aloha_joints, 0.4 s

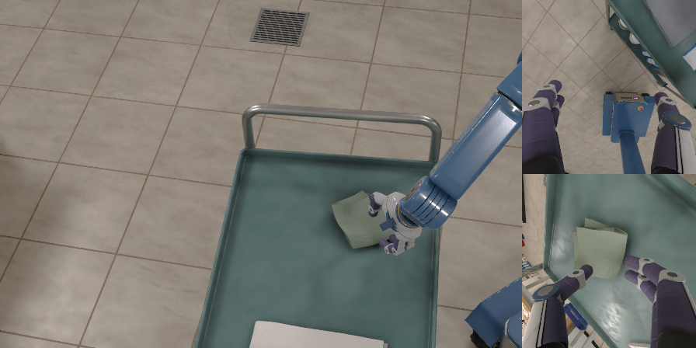R joints 130 -15 74 -24 -63 -65, 627 -230 874, 1 -51 -86, 2 86 -51, 45, tips 0 -32 146, 12 30 146, -12 31 147. L joints 124 0 66 0 -57 90, 658 225 826, 0 0 -100, 0 -100 0, 126, tips 0 75 145, 12 -74 147, -12 -74 147. Torso joints 599. Camera 1274 558 2261, -29 -57 -77, -85 52 -7
[2.164, 0.000, 1.154, 0.000, -0.994, 1.571, 1.00, 0.000, 0.075, 0.145, 0.012, -0.074, 0.147, -0.012, -0.074, 0.147, 2.275, -0.264, 1.290, -0.412, -1.093, -1.134, 0.36, 0.000, -0.032, 0.146, 0.012, 0.030, 0.146, -0.012, 0.031, 0.147, 0.599]

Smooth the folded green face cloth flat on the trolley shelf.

[2.163, -0.001, 1.153, 0.000, -0.995, 1.572, 1.00, 0.000, 0.075, 0.145, 0.012, -0.074, 0.147, -0.012, -0.074, 0.147, 2.397, -0.097, 1.382, -0.246, -1.022, -1.351, 0.37, 0.000, -0.032, 0.145, 0.012, 0.031, 0.146, -0.012, 0.031, 0.146, 0.599]
